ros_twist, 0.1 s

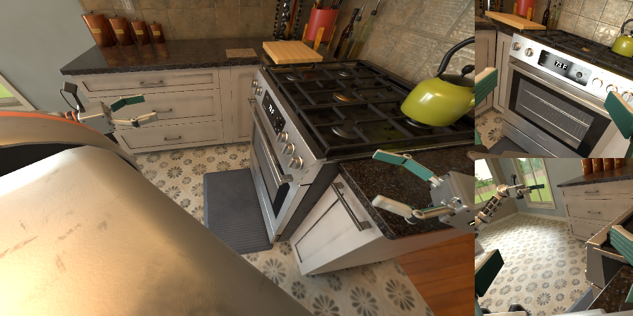R 506 -75 1015, -10 99 -7, 99 10 -5, 144. L 364 569 1032, 94 -32 -8, -31 -95 5, 144. Camera 134 46 1324, 54 39 -74, 59 -81 0

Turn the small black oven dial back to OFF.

right_twist: {linear: {x: -0.001, y: 0.007, z: -0.091}, angular: {x: 0.00, y: 0.00, z: 0.00}}
right_gripper: {position: 0.144}
left_twist: {linear: {x: 0.005, y: -0.003, z: -0.093}, angular: {x: 0.00, y: 0.00, z: 0.00}}
left_gripper: {position: 0.144}
